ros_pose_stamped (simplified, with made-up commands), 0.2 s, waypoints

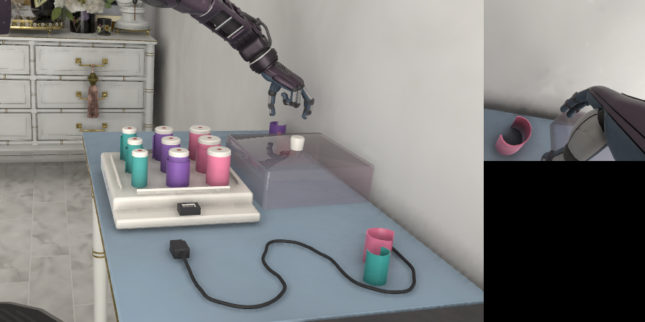R 483 -552 110, 14 1 -99, 44 -90 6, 59, tips 13 4 104, 20 75 106, 6 75 105, -8 34 55, -17 33 50. Base. Camera -675 -1291 418, 77 57 -30, 61 -79 7
pose: {position: {x: 0.4828, y: -0.5521, z: 0.1103}, orientation: {x: 0.971, y: 0.227, z: 0.071, w: 0.013}}
gripper: {position: 0.0590}
thumb: {thumb_x: 0.0129, thumb_y: 0.0036, thumb_z: 0.1044}
index: {index_x: 0.0198, index_y: 0.0751, index_z: 0.1056}
middle: {middle_x: 0.0057, middle_y: 0.0752, middle_z: 0.1051}
ring: {ring_x: -0.0079, ring_y: 0.0338, ring_z: 0.0553}
little: {little_x: -0.0175, little_y: 0.0327, little_z: 0.0500}
base: {forward: 0.0000, left: 0.0000, turn_left: 0.000}

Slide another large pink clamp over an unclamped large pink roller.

pose: {position: {x: 0.5138, y: -0.5337, z: 0.0892}, orientation: {x: 0.970, y: 0.241, z: 0.014, w: 0.002}}
gripper: {position: 0.0593}
thumb: {thumb_x: 0.0130, thumb_y: 0.0032, thumb_z: 0.1044}
index: {index_x: 0.0198, index_y: 0.0753, index_z: 0.1055}
middle: {middle_x: 0.0058, middle_y: 0.0754, middle_z: 0.1051}
ring: {ring_x: -0.0079, ring_y: 0.0338, ring_z: 0.0548}
little: {little_x: -0.0177, little_y: 0.0327, little_z: 0.0496}
base: {forward: 0.0001, left: 0.0000, turn_left: 0.000}
